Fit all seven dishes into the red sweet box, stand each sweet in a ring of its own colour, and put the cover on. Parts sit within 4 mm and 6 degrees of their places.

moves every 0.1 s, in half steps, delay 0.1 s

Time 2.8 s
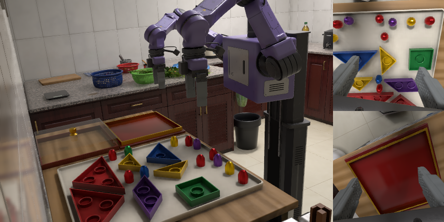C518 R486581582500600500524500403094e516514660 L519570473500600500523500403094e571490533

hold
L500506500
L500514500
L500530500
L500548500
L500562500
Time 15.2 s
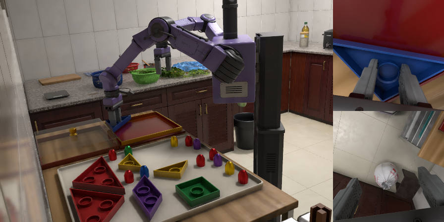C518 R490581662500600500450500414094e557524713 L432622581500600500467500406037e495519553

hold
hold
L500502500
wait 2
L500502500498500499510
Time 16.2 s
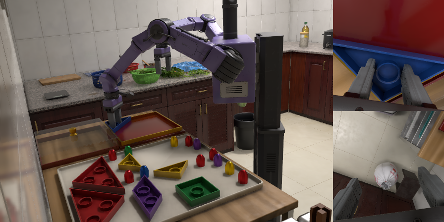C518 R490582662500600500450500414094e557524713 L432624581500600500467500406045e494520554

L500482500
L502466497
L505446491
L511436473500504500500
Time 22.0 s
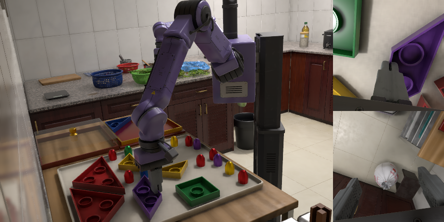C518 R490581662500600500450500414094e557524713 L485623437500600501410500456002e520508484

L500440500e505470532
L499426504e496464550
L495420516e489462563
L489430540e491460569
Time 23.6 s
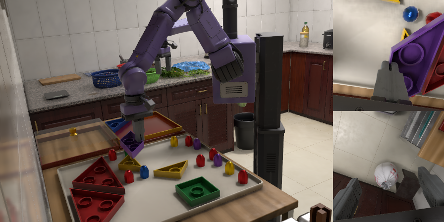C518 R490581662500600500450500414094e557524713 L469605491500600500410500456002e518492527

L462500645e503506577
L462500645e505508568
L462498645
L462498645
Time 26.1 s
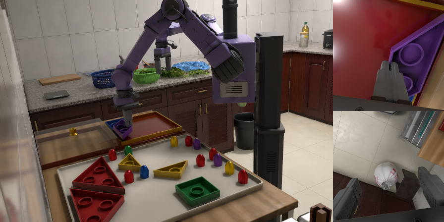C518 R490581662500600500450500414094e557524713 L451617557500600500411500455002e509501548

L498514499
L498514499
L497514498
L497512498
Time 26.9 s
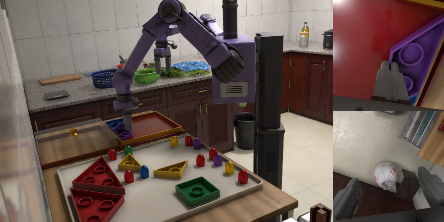C518 R490581662500600500450500414094e557524713 L450621556500600500411500455002e506504549

hold
L500502500500500500512
hold
hold
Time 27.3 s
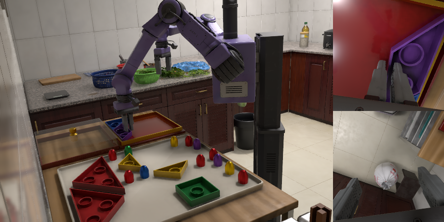C518 R490581662500600500450500414094e557524713 L450622556500600500411500455014e506504549

hold
L500492500
L501480498
L501464486500504500500
L500448467500510500500
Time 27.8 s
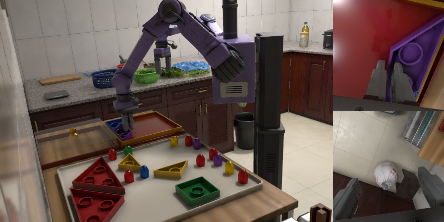C518 R490582662500600500450500414094e557524713 L450620556500600500411500455014e506503549

L501442437500520500500
L503444403500530500500
L504458376500540500500
L505476358500544500500
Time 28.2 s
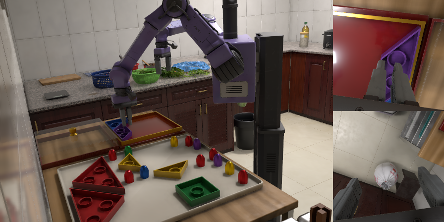C518 R490582662500600500450500414094e557524713 L451611546500600500406500466014e510498542

L505490351500548500500e505490400
L505498348500548500500
L505500348498548499500
L505502348497548500500
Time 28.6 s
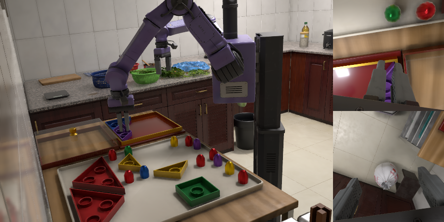C518 R490582662500600500450500414094e557524713 L452609522500600501400500491014e512495525

L507508350497548500500
L506520354497546500500
L505532368500542500500
L503542390500534500500
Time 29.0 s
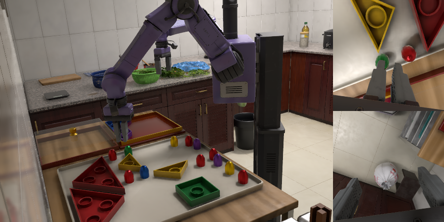C518 R490581662500600500450500414094e557524713 L453611499500600501402500518014e513498508

L503544418499524502500
L503538448497516500500
L501528473
hold
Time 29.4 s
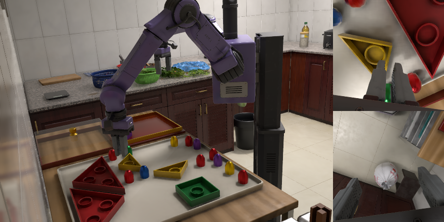C518 R490581662500600500450500414094e557524713 L453617486500600501405500531014e513503497

hold
hold
hold
L502504501
L502508501
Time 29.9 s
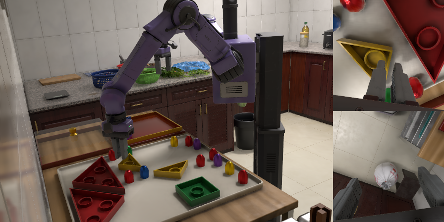C518 R490581662500600500450500414094e557524713 L453619485500600500405500532014e512504496

L500512503
L500516503
L499518502
L500516500
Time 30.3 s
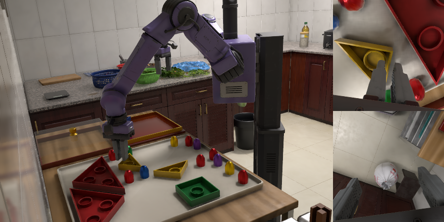C518 R490581662500600500450500414094e557524713 L453621485500600500405500532014e511505496

L500512500
L500508500
hold
L500502500
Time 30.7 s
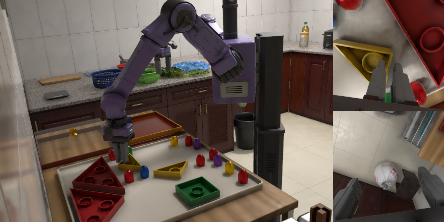C518 R490581662500600500450500414094e557524713 L453623485500600500405500532014e510506496

hold
L500500500500500500486
hold
hold
hold
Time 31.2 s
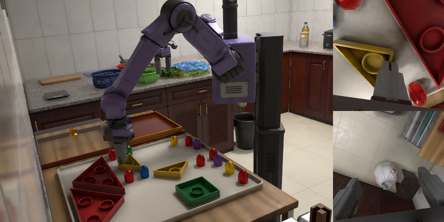C518 R490581662500600500450500414094e557524713 L453623485500600500405500532002e509506496

Le505502491
L503500500e516508467
Le526518444
Le534528428
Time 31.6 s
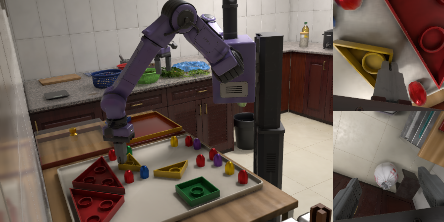C518 R490582662500600500450500414094e557524713 L453623486500600500405500532002e510507494

L500500500e538538420
Le539548416
Le541558415
Le542566418
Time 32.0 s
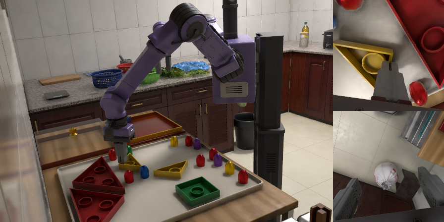C518 R490581662500600500450500414094e557524713 L454623486500600500405500532002e516512483

Le542578421
Le541586425
Le539596431
L500502500e538602439
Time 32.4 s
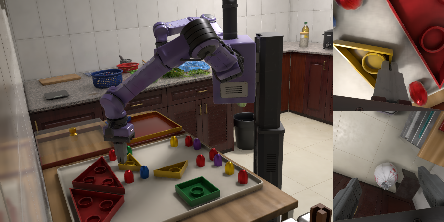C518 R490581662500600500450500414094e557524713 L453623486500600500405500532002e523523470

Le534610448
Le531610458
L500500500e524602470
L500490500500500500500e518582481
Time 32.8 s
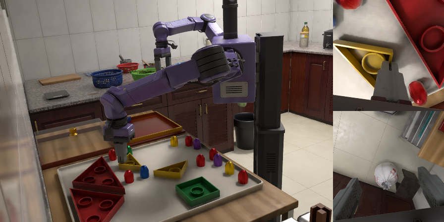C518 R490581662500600500450500414094e557524713 L453623486500600500405500532002e529540461

L501478498e517558488
L501458498e512540491
L500440500e509524495
L502432507500498500500e505512497
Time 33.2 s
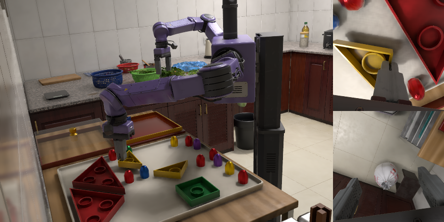C518 R490582662500600500450500414094e557524713 L453619486500600500405500532002e532551458

L504436518500492500500e500498500
L505452545500482500500e489480504
L507472572501472498500
L510486597501460498500
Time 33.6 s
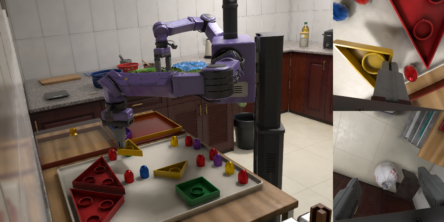C518 R490581662500600500450500414094e557524713 L454609489499600500404499526002e532552458

L511494616500454500500
L513498625500448500500
L514500631500448500500
L515500632501446498500
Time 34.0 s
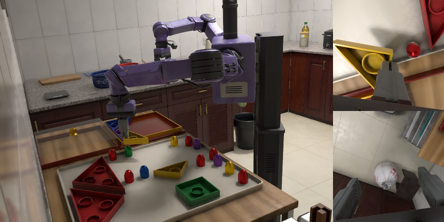C518 R490581662500600500450500414094e557524713 L455608507500600499400500501002e526542461

L514500631503446500500
L514500631503446500500
L513500632502446501500
L514500634502446501500
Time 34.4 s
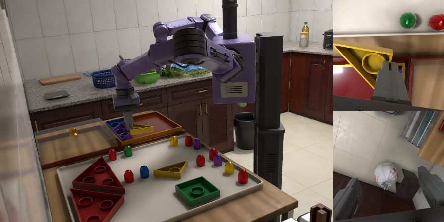C518 R490581662500600500450500414094e557524713 L457608528500600500404500472002e516528471

L514500634502446501500e442442599
L513500632503446500500e447452603
L513500632503446500500e451458607
L514500631503446500500e458462615
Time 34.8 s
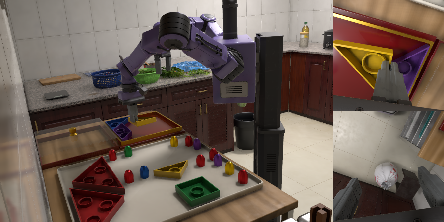C518 R490582662500600500450500414094e557524713 L459608549500600499416499445002e506517487

L513498632503446500500e464466617
L513498632502446501500e471470620
L513498632502446501500e477476622
L512502630502448501500e483484622
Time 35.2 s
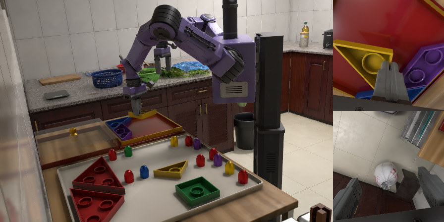C518 R490581662500600500450500414094e557524713 L460608570500600499436500423002e499512506

L510506626502450501500
L510516610503456500500
L508524590503464500500
L504528562502474501500
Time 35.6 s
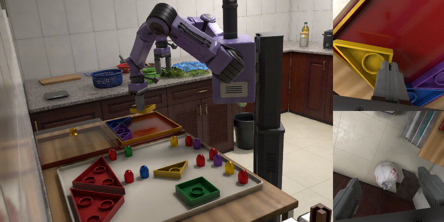C518 R490582662500600500450500414094e557524713 L462610589500600499459500409002e496510525

L503526538502484501500
L501518518
hold
hold
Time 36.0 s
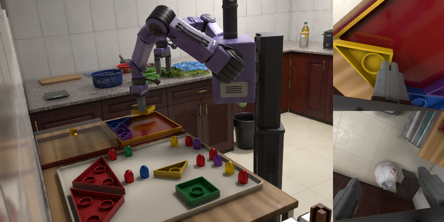C518 R490581662500600500450500414094e557524713 L463614595500600500467500405002e495511534

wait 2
L500502500
L500504497
L500508497500498500500
L500510497
